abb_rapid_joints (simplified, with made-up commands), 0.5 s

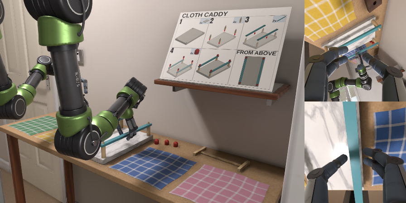R joints -10 0 111 41 -91 106, 479 -70 82, 15 6 -99, -1 -100 -6, 32, tips 0 -25 145, 12 24 146, -12 24 146. L joints 30 8 111 70 -91 153, 514 254 216, 9 -66 -74, 83 -36 42, 29, tips 0 24 145, 12 -23 147, -12 -23 147. Torso joints 665. Base. Camera -332 -792 501, 79 56 -24, 58 -81 1
T_ROB_R: MoveAbsJ [-10.4,-0.5,111.4,40.9,-91.5,106.4], v10, fine, tool0;
T_ROB_R: g_MoveTo 31.8;
T_ROB_R: Set_thumb [0.0,-24.9,145.3];
T_ROB_R: Set_index [11.5,24.0,146.4];
T_ROB_R: Set_middle [-11.5,23.9,146.5];
T_ROB_L: MoveAbsJ [30.2,8.3,110.7,70.4,-90.9,153.3], v10, fine, tool0;
T_ROB_L: g_MoveTo 29.4;
T_ROB_L: Set_thumb [0.0,23.6,145.1];
T_ROB_L: Set_index [11.5,-22.9,146.6];
T_ROB_L: Set_middle [-11.5,-22.8,146.5];
Set_torso [664.5];
Set_base [0.0,0.0,0.0];

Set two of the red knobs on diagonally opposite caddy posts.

T_ROB_R: MoveAbsJ [-10.3,0.3,115.2,41.0,-95.0,109.4], v40, fine, tool0;
T_ROB_R: g_MoveTo 32.6;
T_ROB_R: Set_thumb [0.0,-25.6,145.1];
T_ROB_R: Set_index [11.5,24.1,146.4];
T_ROB_R: Set_middle [-11.5,24.3,146.6];
T_ROB_L: MoveAbsJ [30.5,10.8,107.1,69.8,-93.5,148.2], v30, fine, tool0;
T_ROB_L: g_MoveTo 33.9;
T_ROB_L: Set_thumb [0.0,26.6,145.1];
T_ROB_L: Set_index [11.5,-24.9,146.6];
T_ROB_L: Set_middle [-11.5,-24.8,146.5];
